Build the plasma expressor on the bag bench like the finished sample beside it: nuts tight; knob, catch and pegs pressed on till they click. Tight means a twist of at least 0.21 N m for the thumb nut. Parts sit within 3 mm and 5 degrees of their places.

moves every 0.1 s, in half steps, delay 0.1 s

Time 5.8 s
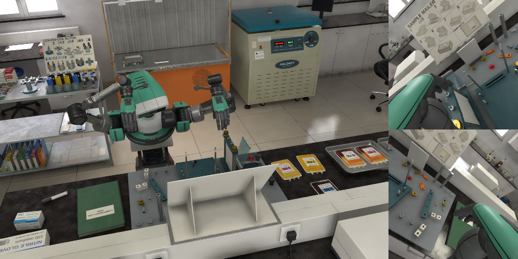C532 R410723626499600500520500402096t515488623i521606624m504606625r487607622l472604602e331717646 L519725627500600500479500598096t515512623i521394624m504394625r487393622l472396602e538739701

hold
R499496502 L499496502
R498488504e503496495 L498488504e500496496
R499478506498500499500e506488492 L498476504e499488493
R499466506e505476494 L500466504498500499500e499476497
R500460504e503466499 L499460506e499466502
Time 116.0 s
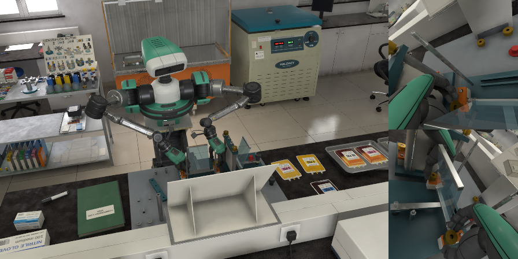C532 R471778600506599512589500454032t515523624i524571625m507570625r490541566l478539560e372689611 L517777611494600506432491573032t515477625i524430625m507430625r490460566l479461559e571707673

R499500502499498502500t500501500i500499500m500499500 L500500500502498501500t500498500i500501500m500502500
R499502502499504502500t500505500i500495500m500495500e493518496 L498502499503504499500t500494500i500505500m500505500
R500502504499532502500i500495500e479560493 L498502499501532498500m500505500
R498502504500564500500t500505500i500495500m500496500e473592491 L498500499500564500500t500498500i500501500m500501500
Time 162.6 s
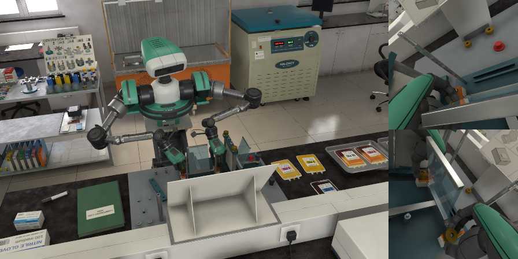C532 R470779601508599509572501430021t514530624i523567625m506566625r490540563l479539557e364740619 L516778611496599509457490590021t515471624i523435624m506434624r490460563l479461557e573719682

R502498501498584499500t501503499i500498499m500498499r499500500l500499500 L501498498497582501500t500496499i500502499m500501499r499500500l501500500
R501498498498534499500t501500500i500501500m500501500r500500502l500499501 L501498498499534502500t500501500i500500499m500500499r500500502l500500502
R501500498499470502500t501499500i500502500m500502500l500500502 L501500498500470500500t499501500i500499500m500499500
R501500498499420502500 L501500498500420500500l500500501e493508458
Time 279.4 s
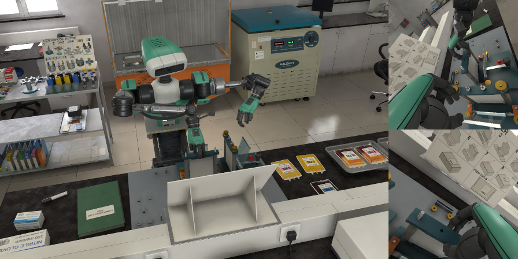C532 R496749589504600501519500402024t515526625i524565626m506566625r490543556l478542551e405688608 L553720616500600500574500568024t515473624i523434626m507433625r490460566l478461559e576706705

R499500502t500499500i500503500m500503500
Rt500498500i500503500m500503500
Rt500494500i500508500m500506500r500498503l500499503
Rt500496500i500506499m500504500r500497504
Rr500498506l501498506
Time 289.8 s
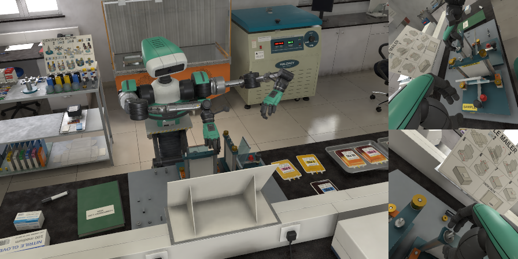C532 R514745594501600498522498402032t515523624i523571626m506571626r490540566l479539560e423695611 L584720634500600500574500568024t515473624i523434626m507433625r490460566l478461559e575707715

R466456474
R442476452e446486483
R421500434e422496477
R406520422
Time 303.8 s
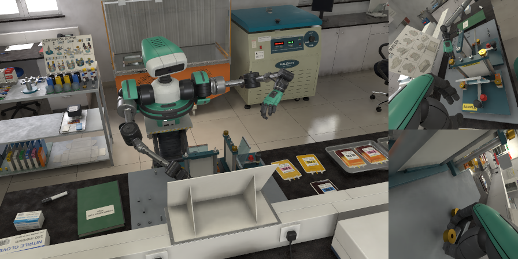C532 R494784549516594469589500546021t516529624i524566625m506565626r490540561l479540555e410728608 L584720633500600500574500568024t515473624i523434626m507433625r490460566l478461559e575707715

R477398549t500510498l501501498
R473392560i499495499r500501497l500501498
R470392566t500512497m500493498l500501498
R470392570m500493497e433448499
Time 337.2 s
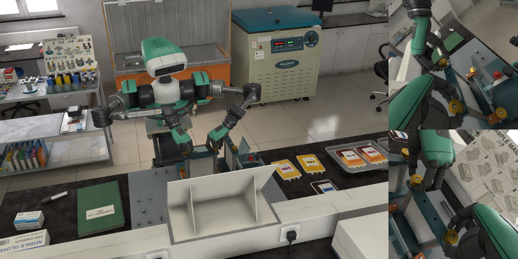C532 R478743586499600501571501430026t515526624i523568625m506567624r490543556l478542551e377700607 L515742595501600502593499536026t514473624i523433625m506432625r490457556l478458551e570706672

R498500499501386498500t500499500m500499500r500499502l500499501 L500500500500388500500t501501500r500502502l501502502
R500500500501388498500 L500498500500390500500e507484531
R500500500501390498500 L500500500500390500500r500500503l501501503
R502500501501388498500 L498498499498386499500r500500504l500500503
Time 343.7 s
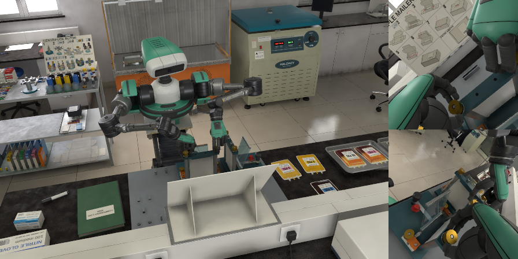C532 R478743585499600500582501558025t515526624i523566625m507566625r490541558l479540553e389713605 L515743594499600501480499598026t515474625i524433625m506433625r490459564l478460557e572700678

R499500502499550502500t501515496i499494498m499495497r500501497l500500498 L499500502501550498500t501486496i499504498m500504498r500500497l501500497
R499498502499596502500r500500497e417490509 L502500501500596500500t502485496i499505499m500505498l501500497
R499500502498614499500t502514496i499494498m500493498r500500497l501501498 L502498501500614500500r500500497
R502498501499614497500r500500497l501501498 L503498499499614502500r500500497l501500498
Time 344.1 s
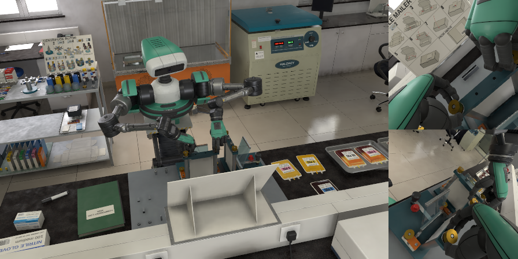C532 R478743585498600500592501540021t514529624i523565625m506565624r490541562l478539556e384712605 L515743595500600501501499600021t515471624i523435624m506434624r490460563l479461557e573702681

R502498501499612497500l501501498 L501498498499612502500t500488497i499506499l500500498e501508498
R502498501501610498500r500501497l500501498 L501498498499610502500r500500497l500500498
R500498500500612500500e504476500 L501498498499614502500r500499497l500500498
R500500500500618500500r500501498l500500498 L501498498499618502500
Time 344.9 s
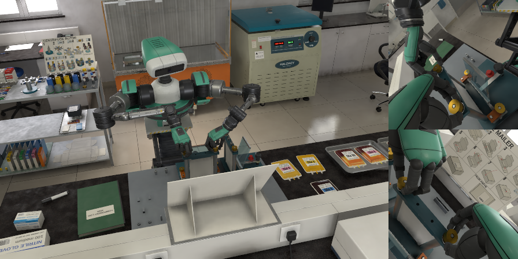C532 R478743586501600501539501408021t514529624i523565625m507565625r490542557l478541551e382701606 L516742594500600500600500497021t516470624i523434625m506434625r490459557l479460552e567706666

R500500500499500502500t500499500i500501500m500501500 L499498502502500501500t500501500i500499500m500499500
R500500500501436503500i500502500m500502500 L499498502501436498500t500501500i500498500m500498500
R497500501501394503500t501500500i500502500e423522510 L499500502502394496500t500501500
R497500501500378500500 L499500502501378498500
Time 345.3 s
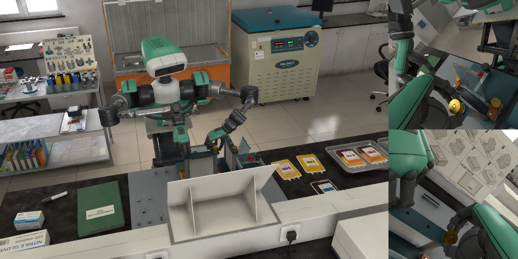C532 R479743586500600500531500405024t514527624i524566625m507566625r490542558l478541552e385699606 L516742594500600501599500488024t516473624i523433625m506433625r490459558l478461553e566706664

R498498499500380500500 L499498502500378500500m500501500e533488585
R498500499501384498500 L499498502500382500500
R499498497501386498500 L499498502500388500500t500501500r500500501l501500501
R499500497501390498500 L499500502500392500500
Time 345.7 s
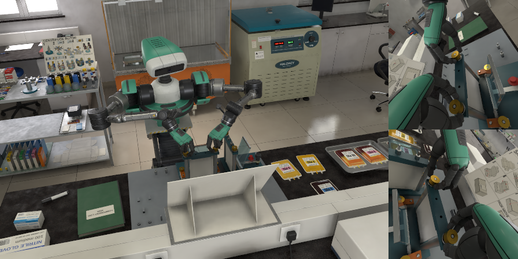C532 R478743586499600500590501457025t514527624i524567625m507567625r490542558l478541552e374705608 L515742595500600502576499565026t516473624i524432625m506433625r490459558l478461553e573704680

R501498498501392498500 L500500500500392500500
R502500501501390498500i500499500 L498500499500390500500e494478481
R502500501500384500500 L498500499500384500500
R500500500500404500500t501502500i500501500r500499508l501498507 L501498498498404499500t499500500m500499500r500500507l500500506
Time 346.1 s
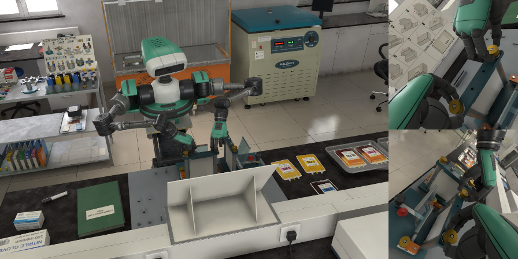C532 R478743586500600500596500529025t514527625i524567625m507567625r490542558l478541552e381712606 L515743595499600502512498599026t516474624i524432625m506433625r490459559l479461554e573702683

R500498500502446501500t501507499i500499500m499497500e549494496 L501498498498446499500t500495499i500502500m500501500r500500506l500500505
R500500500500508500500t501512497i499496499m499495498r500500503l501499503 L502500501501506498500t500490498i500505499m500504499r499500502l500499502
R499498502499568502500t501515496i499494499m499494498r500500497l501500497 L498500504503566499500t501485496i499507498m500506498r500500497l501500497
R499500502499604502500r500500497l501500497e413488511 L501500503500604500500r500500497l501500497e518516552
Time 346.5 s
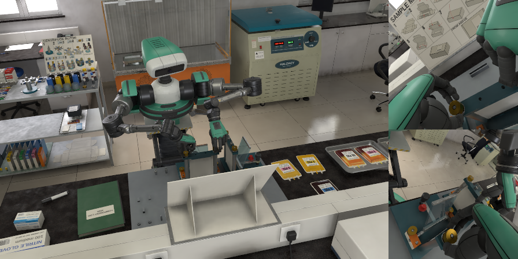C532 R478743585500600500577500564022t515528624i524566625m506565625r490541565l479539558e390712604 L515743594499600500473499596024t515473624i524434625m506434625r490459565l479461559e571700677

R501498503500612500500t502514496i499494499m500495499r500500497l501500498 L502498501499614502500t500487497i499505499m500506499r500500497l501500498
R501498503499608497500r500500497l500500498 L503498499499610502500m500506498r500500497l500500498
R502498501499608497500i499494498 L501498498499610502500i500506499l500500498
R502500501500610500500r500501497l500500498 L501498498499610502500r500499497l500500498
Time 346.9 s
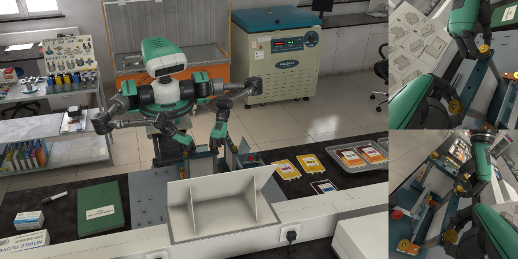C532 R478743586499600500600501497020t514530624i524565625m506565625r490541560l479539555e375709607 L515743595500600502543498590021t516471624i523435625m506435625r490460561l479461555e574703684

R502500501500614500500t503512496i499495498l500501498e510478498 L501498498498614504500
R502498501500618500500 L501498498499618502500r500499498l500499498
R501498498500622500500t503513497m500495498r499501498 L500498500499622502500e463502411
R501498498499626502500i499494499l500501499e590462488 L500498500499626502500r499499498
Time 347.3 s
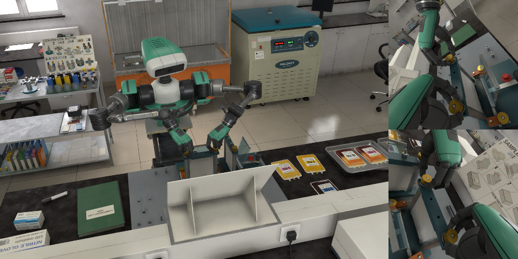C532 R478743586500600501570500429020t514530624i523565625m506565625r490541557l479540552e376704607 L516742595500600501594499534021t516471624i524435625m506435625r490459558l479460553e571705674

R501498498499598502500 L500498500501598503500
R501498498497552501500t503514496r500501499l500501499e548478498 L500498500502552501500t499488497r499499499l500499499
R498498499499516502500
Rt503512497i500496499m500497499l500501500
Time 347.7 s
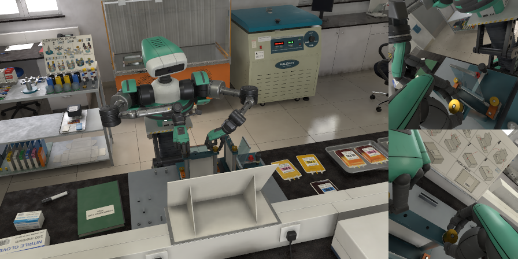C532 R478743586501600500514500401020t514529624i523564625m506565625r490542556l478541551e389699605 L516742594500600501596501471021t516471624i524435625m506435625r490458556l478459551e563705660

Rt503510497i500496499
Ri499496499m500498499
Rt502509498i499497499 Lt499489497r500499500
R501498498t501504499i500499499m500499499 Lt500495498i499503499m500503499
Rt499500500i501500500m500500501 Lt501500500i500499500m500499500r500501500
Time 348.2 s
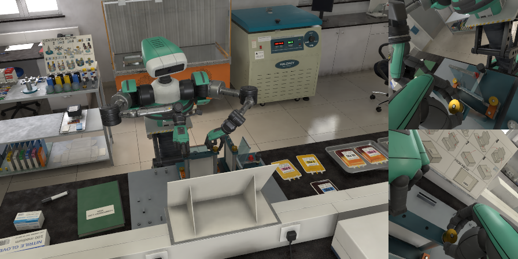C532 R478743586500600500513500401021t515529624i524565625m506565625r490543556l478542551e389698606 L516742594500600501596500470021t516471624i524435625m506434625r490457556l478459551e563705660

R501500498500470500500t500499500i500501500m500501500 L500500500500470500500t500501500r500501500
R502500501500422500500t500499500i500502500m500502500 L500500500500424500500t500501500i500498500m500498500
R499500502500388500500t501499500i500503500m500503500e416526510 L499500502500388500500t500501500i500498500m500498500e548496590
R496500503500378500500i500502500m500502500 L499498502500378500500
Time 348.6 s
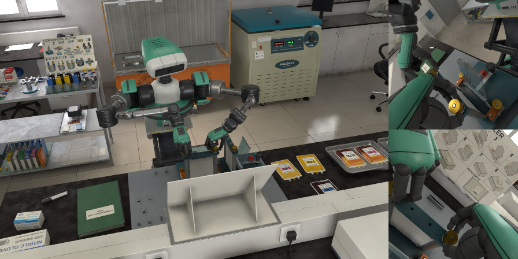C532 R479743586500600501544501410026t515526625i524566625m506566625r490543556l478542551e384699606 L516742594500600502600500502025t516473624i524433625m506433625r490458556l478459551e566705665

R497498501500380500500 L499498502500380500500t500501500m500501500
R498500499501384498500t500499500r500499502l500499501 L500500500500384500500t500501500m500501500r500500502l500501501
R501500498501386498500r500497503l501498505 L500498500498388499500t499501500r500500504l500501503
R501500498501390498500r500498506l500499503 L500500500498392499500m500499500r500501503e505484525
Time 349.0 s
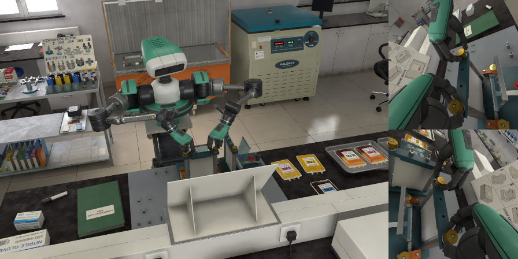C532 R478743586499600500595501469027t515526625i524568625m506568625r490542557l478541552e374706608 L515743595500600502567499574026t516474624i524432625m506433625r490458557l478459552e573704681

R500500500501392498500r500499504l501499506 L498498499500392500500r500501506l501501506
R500500500501388498500l501499504 L498498499500388500500
R500500500500384500500t500502500r500500505l501499504e591512486 L498500499500384500500t500499500i500501500r500501506l501501505
R502500501501412498500i500501500 L501500498498412499500e481476450
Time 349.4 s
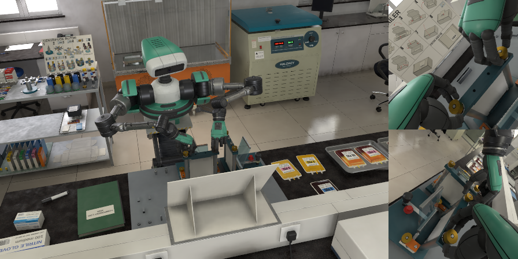C532 R478743586500600500590500543028t515525625i524568625m506568625r490540562l479539558e382712605 L515743595499600501498499600027t515474624i524432625m506432625r490459564l479461558e573701682

R502498501500456500500t500506499i499498500m500498500r500500503 L501500498498456499500t500494499i499503500m500502500r500500501l500500501
R499498502499520502500t499501500r500500501 L500498500501518498500t501489498i499505499m500504499r500500497l500500498
R499500502499574502500t500504499i500499500m501500500 L498500504503572499500t501484496i499506498m500506498l501500497
R499500502500604500500t500509498i500498500m500498500r500500499l500500499e410488512 L502498501500604500500r500500497l501499497
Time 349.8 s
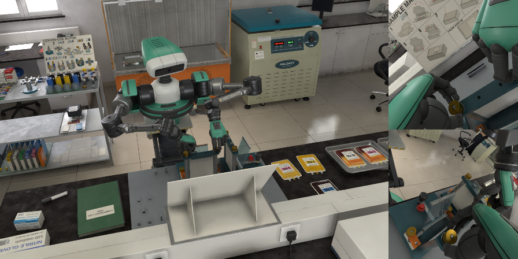C532 R478743585499600500582501557025t515527625i523566625m506566625r490540566l479539559e390712604 L515743594499600501481499598023t515472624i523435625m506434624r490460564l478461558e571698677

R500500500498610499500t501514496i500496499m500496498r500500497l501500497 L503498499499612502500i499506498m500505498r500500497l501499497
R502498501498608499500t502514496m500495498 L503498499499610502500i499507499r500500497
R502498501499610497500t503514497i499494499m500494498r500500497 L503498499499610502500r500500497l500500498
R502498501499610497500r500500497l500500498 L503498499499612502500r500499497l500500498e493506469
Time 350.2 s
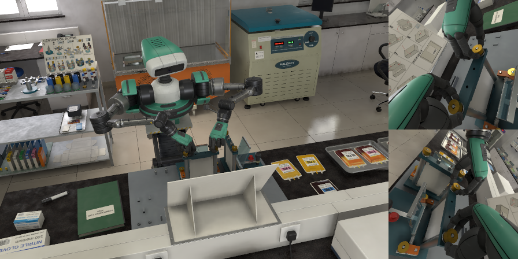C532 R478743586499600500599501487021t513529624i524566625m506566624r490540563l479539557e375709607 L515743595500600502552498585021t516471624i523435625m506434624r490460561l479460555e574703684

R502498501498614499500l500500498e513480498 L501498498498616504500
R502498501500618500500r500500497l500500498 L501498498498620504500t499488497r500499498l500499498
R503498499500624500500t503512496r500501497l500501498 L501498498501624503500
R503500499498626499500t503511497i499495498m500495498r500500498l500500498e591460489 L501498498501624503500t499489497i499506498m500505499r500499499
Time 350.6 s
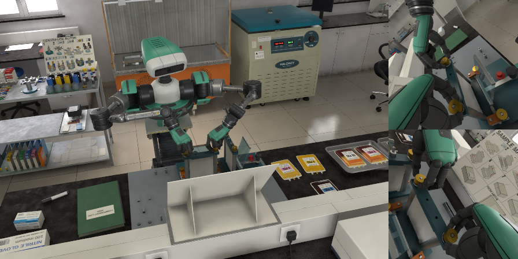C532 R478743586500600502561501421021t513530624i524566625m506566625r490540560l479539554e376704607 L516743595500600501597499522021t516471624i523435625m506434624r490459558l478459552e571704674

R503498499497594501500t501505499i500498499m500498499r499500500l501500500 L498498499501594503500t500495498i500503499m500502499
R501498498496546503500t500500501i500501500m500501500r500500502l500500501 L498498499499548502500t501500500i500499500m500500499r500500501l500501501
R501498498499480502500t500499500i500502500r500500502l500500502 L498498499500480500500t500501500m500499500
R500498500500420500500i500503500m500502500e435510507 L500498500500420500500t500501500i500498500m500498500e538496565
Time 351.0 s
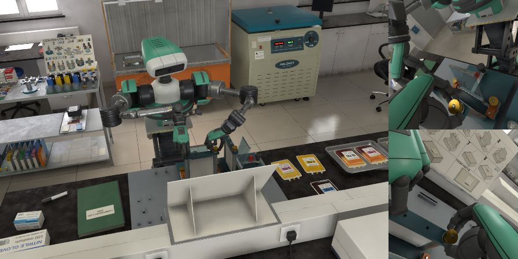C532 R478743586500600501514501401024t512528625i524566625m506566625r490540560l479540554e389699605 L516742594500600501596500471023t517472624i524434625m506433624r490459558l478460552e563705660

R497500501500386500500t501499499m500503500 L499498502500384500500
R497498501498376499500m500502500 L499498502500376500500
R498498499498380499500m500499500 L499498502500382500500
R499498497499386497500t501498500m500499500r500500502l500500501 L500498500500388500500m500502500
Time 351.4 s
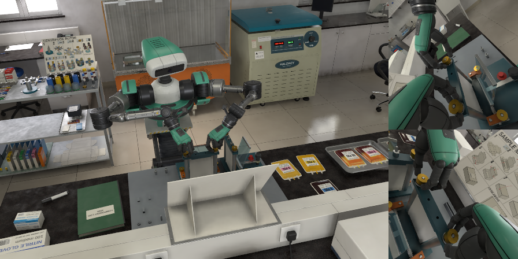C532 R478743586499600501578501437027t513527624i524568625m506569625r490540560l478540555e376703607 L516743595500600502589499545026t516473624i524432625m506432624r490459558l478460553e571704675

R501500498501392498500t501499500l500500502e501530498 L498500499499392502500t500501500i500499500m500501500r500501502l501500502e510486546
R501498498501394498500r500500502 L498498499499394502500
R501498498501394498500t501500500r500500502l500500502 L497498501500394500500
R500500500501388498500r500500502 L500500500501390498500
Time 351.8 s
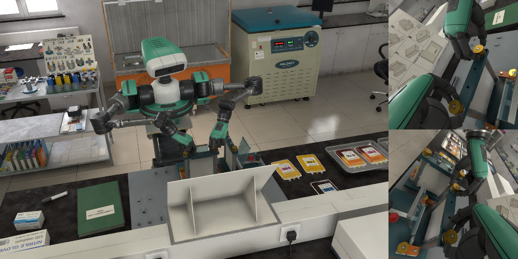C532 R478743586499600500600501506028t514525624i524569625m506568625r490540563l478540557e376709607 L515743595499600501536499593026t516474624i524432625m506433624r490460560l479460555e574702684

R500500500500384500500r500500503l501500503 L501500498501384498500t499500500i500501500m500499501r500500505l500501504e482472448
R502500501500412500500t500504500i500496500m500496500 L501498498498410499500m500499501r500500506l500501505
R502500501500456500500 Lt500495499i500503499m500501500r500500504l500500503
R499500502500520500500t500501500 L499500502501520498500t501489498i499505499m500504499r499499498l500499499
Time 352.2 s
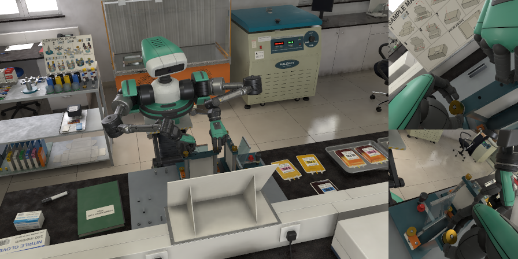C532 R479743585499600500575500566025t515527624i524567625m506566625r490540566l479539560e391713605 L516743594499600500470500595027t515474624i524432625m506432625r490460565l479461559e571698677

R497498501499574502500t500504499i500501500m500501500l500500499e432494505 L499500502503574499500t501485497i499506499m500506498r500500497l501500497
R498500499498604499500t501510498i499499500m500498499r500500498l500500497 L502500501500604500500t501487497r500500497l501499497
R500500500498610499500t502514497i499496499m500496498r500500497 L503500499499610502500t500487497i500506499m500505499r500500497
R502498501499608497500t502511497m500494498l501500497e438466515 L501498498499608502500i500507498l500500498e504510513
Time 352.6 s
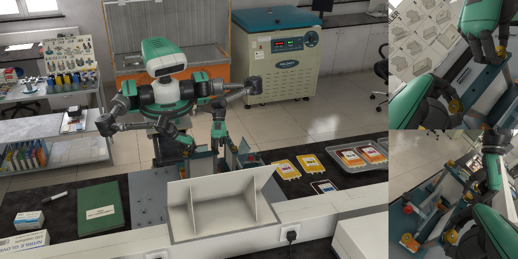C532 R478743585499600500597501523022t514529624i523566625m506566625r490540565l479540558e382712605 L515743595500600501519499598021t516470624i523434625m506434624r490460562l479460556e573701682

R502498501501606498500t502513497i499493498m500492498r500500497l501501498 L501500498499608502500m500506498r500500497l500500498
R500498500501606498500r500500497l501501498 L501500498499606502500l500500498
R500500500500610500500l500500498e513484498 L501500498499610502500r500499497l500499498
R500500500500616500500r500500497l500500498 L501498498499616502500
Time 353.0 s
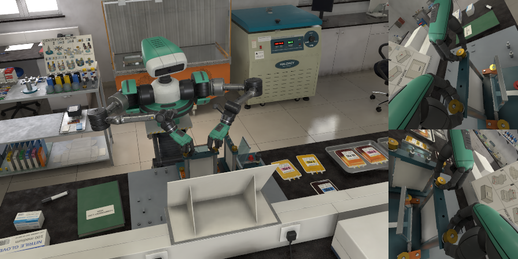C532 R478743586500600501588500453021t514529624i523565625m507565625r491540561l479540555e373705608 L515743595500600502579499561020t516470624i524435625m506435625r490460559l479460554e573703681

R500500500500622500500 L500498500499622502500
R500498500500626500500r500501497l500500498e588462487 L500498500499626502500r500499498l500499498e451502403
R500498500499598502500 L500498500499598502500
R500498500499552502500t502512497m499494498l500501498 L497498501500552500500
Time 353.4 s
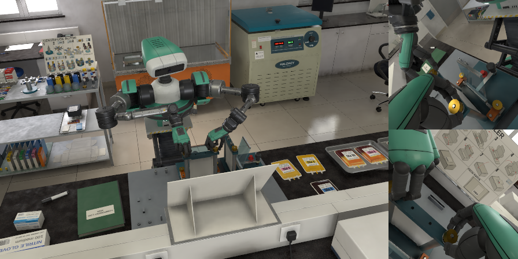C532 R478743586501600501526500403021t514529624i523565625m507565625r491540558l479540553e383701606 L516742594500600501598501482020t516470624i524435625m506435625r490458557l478459552e567705665

R498498499499516502500t503512497i500495499r499501499
Rt503511497i500496499m500495498
Rt502510497r499501499l500501499 L499498502
Rt501507498i499497499m500497498 Lt499491497i499504499m500503499r499499500
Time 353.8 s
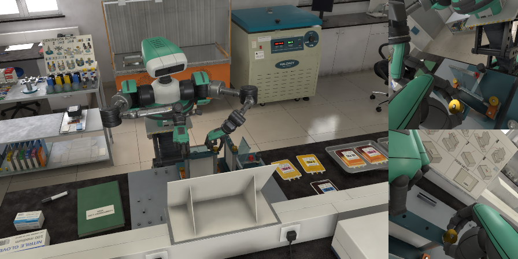C532 R478743586500600500513500401021t515528624i524565625m506564625r490541557l478541551e389699605 L516742594500600501595501470020t516471624i524435625m506435625r490458556l478458551e563704660

R500498500t500502500i500499500m499499500 Lt500497500i500501500m500501500r500499500
R502498501500490500500t499500500i500501500m499501500r500499501l500499501 L499500502500490500500t500501500i500499500m500499500r500501500
R502500501500448500500t500499500i500502500m500502500e457504505 L500500500501448498500t500501500i500499500m500499500r500501500
R499500502500404500500t500499500i500503500m500502500 L500500500501402498500t500501500i500498500m500498500
R496500503500380500500t500499500i500502500m500502500 L499498502500378500500
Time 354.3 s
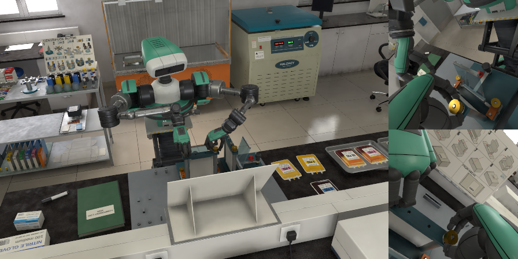C532 R479743585500600500534500406025t515526625i524566625m506566625r490541557l478541552e386700605 L516742594500600502600500491024t516473625i524434625m507433625r490458556l478458551e565704663

R497500501500378500500 L499500502500378500500t500501500i500499500e538492592
R500500500501382498500t500499500m500501500 L500498500500384500500t500501500r500500501l500500501
R501498498501388498500m500501500 L500498500498390499500t500501500i500501500l500501501
R500500500501392498500r500500503l501500502 L500500500497392501500i499500500r500501504
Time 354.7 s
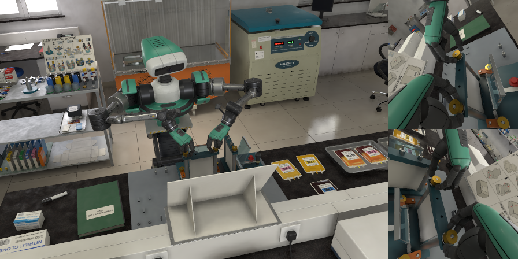C532 R478743586499600500592501460027t515525625i524567625m506567625r490541557l478541552e374705608 L515743595500600502574498567026t516474625i524432625m506432625r490459557l478458551e573703679

R500498500501394498500m501501500r500499504l500500503 L500500500497394501500t499501500r500501503l501503503
R500500500501392498500i500501500l500499503 L498500499500392500500i500499500l501502503e498480490
R500500500500386500500r500500505 L498498499500386500500i500499500r500500504l501501505
R500500500500392500500t500504500i500498500m500497500r500501505l501498505e588504487 L499498497500392500500t500496499i500503500m500503500r500500506l500500506
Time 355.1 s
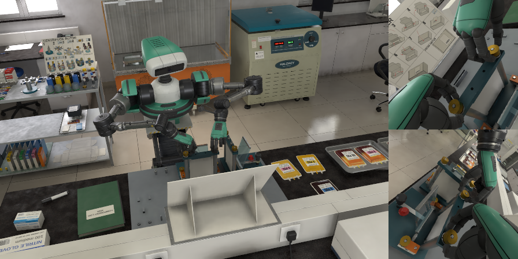C532 R478743586499600500595500532028t515525625i524568625m506568625r490540561l478540555e380712606 L515743595499600501510499599027t515475625i524432625m506432625r490460560l479461554e574701684

R500498500500428500500t500504499i500499500m500499500l501499504 L501498498500428500500t500495499i500501500m500501500l500500504
R500500500500480500500t501509498i499497500m500497499r500501500l501500502 L502500501501480498500t500491498i500503499m500503499r500500501l500499501
R500500500500544500500t500501500i500500501m499500500r500500501l500500501 L501498503501542498500t502486497i499504499m500504499r500500497l501500497e509504525
R499500502500590500500t500506499i500499500m500498500r500499500 L499500502501588498500t502485496i499505499m500505498l501499497
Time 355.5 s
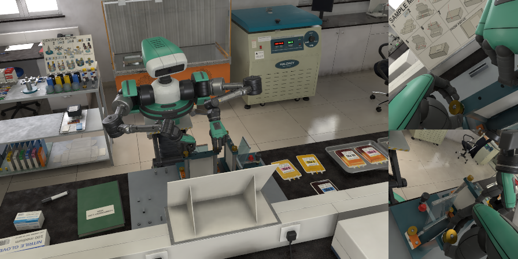C532 R478743585499600500577500564023t515528624i523566625m506566625r490541565l479539559e391713604 L515743594499600500473499596023t515472624i524435625m506435624r490460565l478461558e571698677

R499498502498608499500t501511498i500496499m500496499r500500498l500500498 L502498501500608500500i499505499r500500497
R501502503500608500500t502515496i499494498m500493498l501501497 L501500498499610502500t500487496i499506498m500506498r500500497l501499498
R502500501500608500500r500500497 L501498498499608502500l500500498
R502500501498608499500t503514496i499494498m500493497r500500497l501501498 L501498498499606502500r500500497l500500498
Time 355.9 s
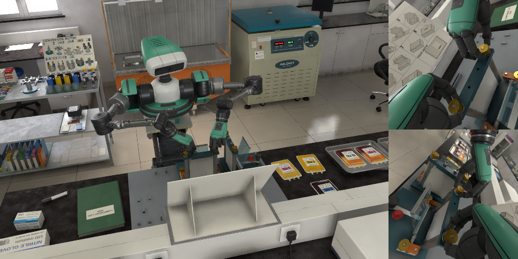C532 R478743586499600501600501498021t514529624i524565625m506565625r490541563l479540557e377710607 L515743595500600502543499590020t516471624i523435625m506435624r490460561l479460555e574701684

R502500501498608499500m500493498l501500498 L500498500499608502500l500500498e491504461
R500500500498612499500t503514496r500500497l500500498e522484493 L500498500499614502500t499487497i500506499r500499497l500499498
R500500500500618500500i499495499r500500497l500500498 L500498500499620502500
R501498498498624499500 L500498500499624502500
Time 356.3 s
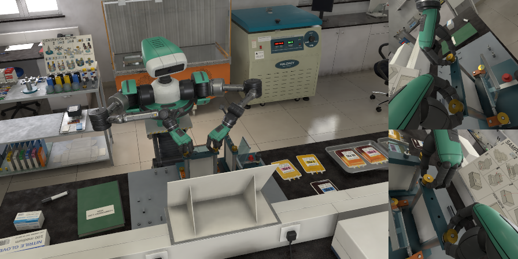C532 R478743586500600501572501430020t514530624i524565625m506565625r490540560l479540554e375705607 L516743595500600501593500536020t517470624i524435625m506435625r491459558l479459552e572703677

R503500499497618501500r500501497l500501498e589460490 L499498502499618502500t497488496r499499499l500499499
R501498498497580501500 L499498502500580500500
hold
R498498499499508502500t505514496i499496499m499494498r500501499l500501499 Lt495488496m500504498r500499499
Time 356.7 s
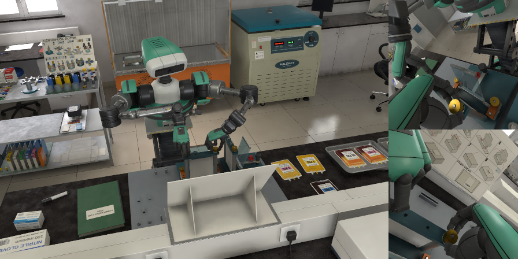C532 R478743586501600500514500401020t513529624i523564625m506564625r490541557l478541552e388700605 L516742594499600501596501471020t518470624i524435625m506436625r490458556l478458551e564704661

Rt505513497l500501499
Rm500495498r500501499
Rt502507499i500498500m500498499 Lt497494498i500503499m500502499
R500500500t499500500i501500500m501500500r500499500l500499501 Lt501500500i500501500m500501500
R500500500500474500500t499499500i500501500m500501500 L499498502t500501500i500499500m500499500
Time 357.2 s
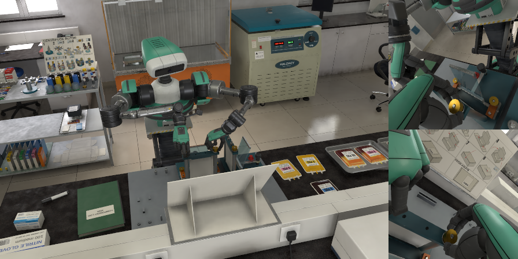C532 R478743586500600500513500401021t515529624i523565625m506564625r490542556l478542551e389699605 L516742594500600501596501471020t517471624i524435625m506436624r490457556l478458551e563704660

R500500500500428500500t500499500i500502500m500502500e443510506 Lt500501500i500498500m500498500
R499500502500390500500t500499500i499503500m500502500 Lt499501500i500498500
R497500501500378500500i500501500m500502500
R497500501500380500500t499500499 L500500500500502500500
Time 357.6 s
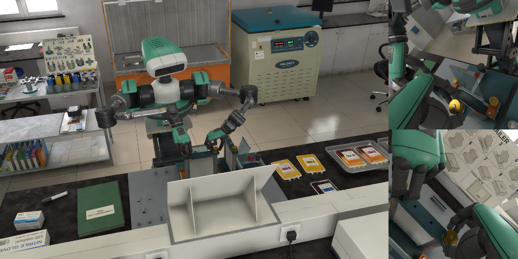C532 R479743586499600500551501414026t515526625i524567625m506567625r490541557l478541552e380701606 L516742594500600501596500471024t518473624i524433625m506433625r490457556l478458551e563704660

R500500500501384498500r500500501
R503498499501386498500t500499500l501500501e498530499
R501498498501386498500r500500502
R500498500501384498500t501499500i500501500r500499504l501498503
